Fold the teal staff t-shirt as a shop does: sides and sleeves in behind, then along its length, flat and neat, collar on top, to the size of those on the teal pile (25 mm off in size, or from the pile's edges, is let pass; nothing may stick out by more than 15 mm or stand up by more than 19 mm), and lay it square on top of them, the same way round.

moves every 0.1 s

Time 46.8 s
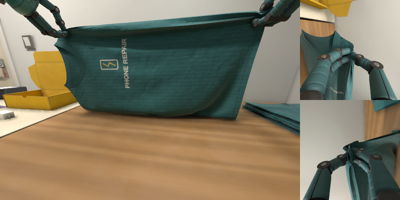C515 R573466334512543589487590458000t500495642i512508645m488508645e630462252 L418465355512543590506410542000t500508643i512493644m488492645e365446246 E500515

R498516484497500500500 L497516484497500500500
R498513486498500500500 L498513485498500500500
R499511488498500500500 L498511488498500500500
R500508491498500500500 L498508491498500500500
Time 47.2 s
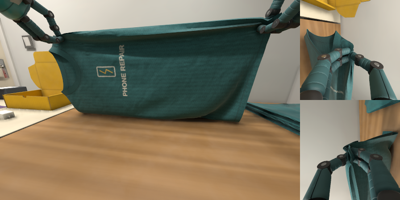C515 R572471328512546588487589456000t500495642i512508645m488508645e632461247 L417470350512546588506411545000t500508643i512493644m488492645e363446240 E500515

R499506494 L499506494
R500503496 L500503496499500500500
L499501498
hold
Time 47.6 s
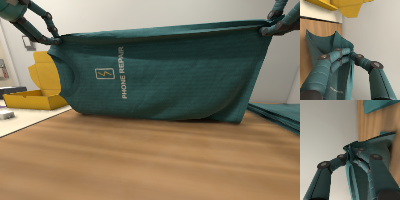C515 R572473326512547588487588455000t500495642i512508645m488508645e632460246 L417472348512547588506412546000t500508643i512493644m488492645e363446239 E500515

R500500500
hold
hold
hold
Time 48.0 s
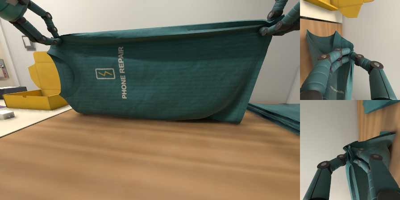C515 R572473327512547588487588455000t500495642i512508645m488508645e632460246 L417472348512547588506412546000t500508643i512493644m488492645e363446239 E500515

L500500500
R500500500
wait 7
R501500501 L500500501 B499500500
R501500502 L500500502 B498501499
R500500503 L500499502 B497501499
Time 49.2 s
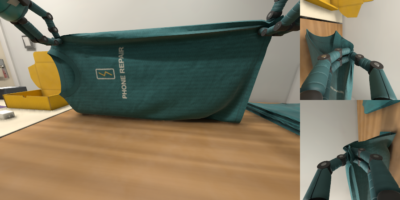C515 R572473327512547588487588455000t500495642i512508645m488508645e632460246 L417472349512547588506412546000t500508643i512493644m488492645e363446239 E500515

R500499504 L499499502 B496501499
R501500505 L500500503 B496502499
R501500506 L500500504 B495502498
R500500508 L499500506500499500500 B494502497
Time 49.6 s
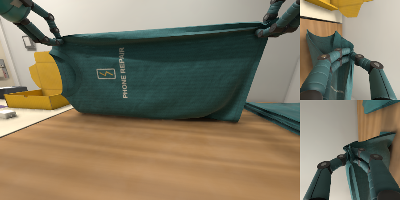C515 R572473330512547588487588455000t500495642i512508645m488508645e632462249 L417472350512547588506412547000t500508643i512493644m488492645e363446241 E500515

R500499508500499500500 L500500506 B493503497
R501499509 L500499506 B492503497
R500500510 L499500506500499500500 B491503497
R501500511 L500500507 B490503497
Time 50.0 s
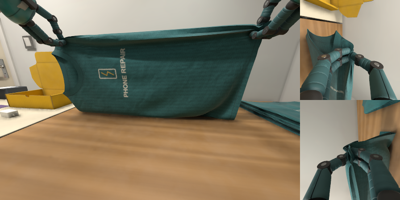C515 R572473334511547588487588454000t500495642i512508645m488508645e631464251 L417472353511547588505412547000t500508643i512493644m488492645e364447244 E500515

R501499512500499500500 L500500509 B490504497
R501499512 L499500509500499500500 B489504496
R500500514 L499500509 B488504496
R501499514500499500500 L500500509500499500500 B488505496
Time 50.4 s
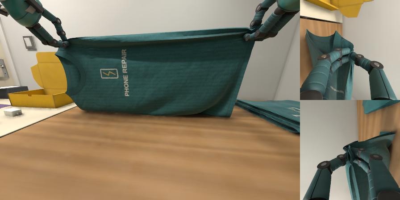C515 R572473340510547588488588454000t500495642i512508645m488508645e630466255 L417472357510547588505412547000t500508643i512493644m488492645e365447247 E500515

R501499514 L500499510 B487505496
R500500516 L499500511500499500500 B487505495
R500500517501499501500 L499500511 B486505495
R501499517 L500500512501499500500e505499510 B486505495
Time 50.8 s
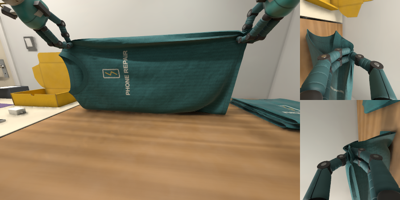C515 R573473347509547588488588454000t500495642i512508645m488508645e628469259 L417472362509547588504412547000t500508643i512493644m488492645e366448251 E500515

R501499516500499500500 L499500512501498500500 B485506495
R500499517 L500499512 B485506495
R500500518500499500500 L499500512500499500500 B485506495
R501500519 L499500512500499500500 B484506494
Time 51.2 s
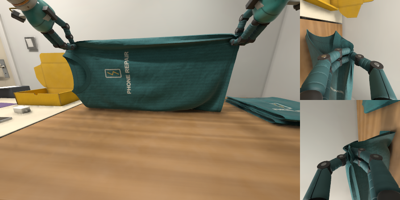C515 R573473355507547588489588454000t500495642i512508645m488508645e626471263 L417472368507547588504412547000t500508643i512493644m488492645e368448256 E500515

R501500519501499500500 L499499513500499500500 B484506494
R500499518501498500500 L499499513500499500500 B484506494
R500499519 L499499513500499500500 B484506495
R500499519500499500500 L499500513500498500500 B484506495
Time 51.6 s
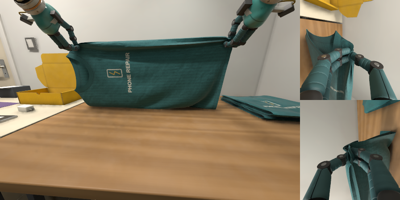C515 R573473363506547588490588454000t500495642i512508645m488508645e623473267 L417472373506547588503412547000t500508643i512493644m488492645e370449260 E500515

R500500519500499500500 L499500513 B484506494
R500500519 L499500513 B484506494
R500500518500499500500 L499500512500499500500 B484506495
R500499518 L499500512 B484505495
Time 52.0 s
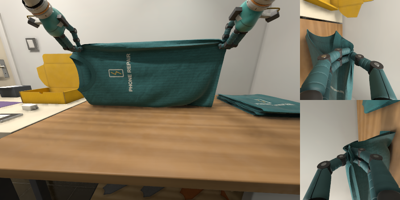C515 R572473372504547588491588453000t500495642i512508645m488508645e619474272 L416472379504547588502412547000t500508643i512493644m488492645e373450265 E500515

R499499518500499500500 L499499512500499500500 B485505494
R500500518 L499499512501498500500 B485506494
R500499517501499500500 L499500512e507498508 B485506495
R499499516 L498501512500499500500 B486505496
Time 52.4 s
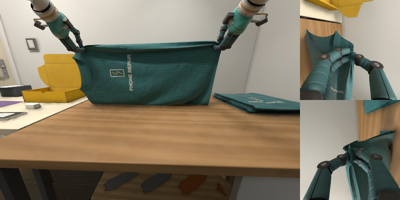C515 R572473379503547588492588454000t500495642i512508645m488508645e616475276 L416472384503547588501412547000t500508643i512493644m488492645e376451269 E500515

R499499516500499500500 L498499511 B486505495
R500501517 L499500511500499500500 B487505495
R499500515500499500500 L499501510 B487505495
R499499514 L498500510500499500500 B488505496
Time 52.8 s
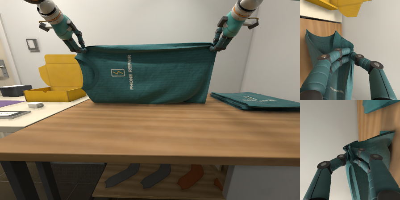C515 R571473386502547588492588453000t500495642i512508645m488508645e612475280 L415472389502547588500412547000t500508643i512493644m488492645e378451272 E500515

R500500513501499500500 L498500509 B488504496
R500500513 L499499508500499500500 B489504496
R500500512500499500500 L500500508 B490504497
R499499511 L499500508500499501500 B491504497
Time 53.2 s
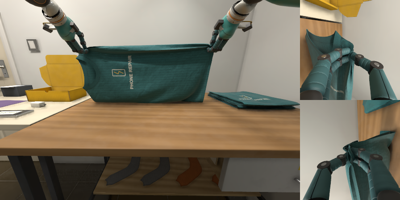C515 R571473392500547588493588453000t500495642i512508645m488508645e608475283 L415472393501547588500412547000t500508643i512493644m488492645e380452275 E500515

R499499510 L498501507 B491503497
R500500509 L499499506500499500500 B492503497
R501500507 L500499505 B493502498
R500500507500499500500 L499500505 B494502498
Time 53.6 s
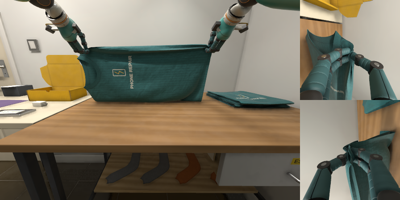C515 R571473396500547588493588453000t500495642i512508645m488508645e606475285 L415472395500547588500412547000t500508643i512493644m488492645e382452277 E500515

R500500507 L499501505 B495502498
R500500505 L499500504 B496502498
R499499504 B496501499
R500500503 L500499502501499500500
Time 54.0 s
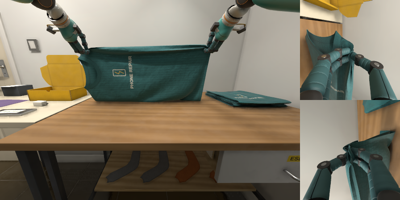C515 R570473398500547588494588453000t500495642i512508645m488508645e604474286 L414472397500547588500412547000t500508643i512493644m488492645e383452277 E500515

B498501499
R501500501
hold
hold
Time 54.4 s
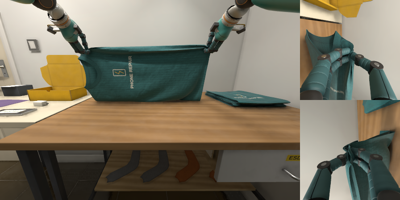C515 R570473398500547588494588453000t500495642i512508645m488508645e604474286 L414472397499546589500411546000t500508643i512493644m488492645e383452278 E500515

hold
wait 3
R500500500
hold
hold
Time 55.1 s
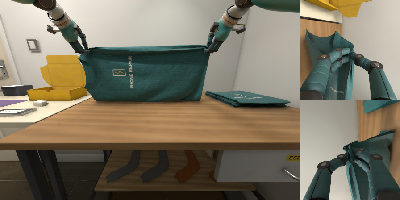C515 R570473398500547588494588453000t500495642i512508645m488508645e603474286 L414472397499547589500411547000t500508643i512493644m488492645e383452278 E500515

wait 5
R500502498 L500502497
R501504496 L500504494499500500500
R501507491499500500500 L500507490
R501511487498500500500 L500511486498500500500
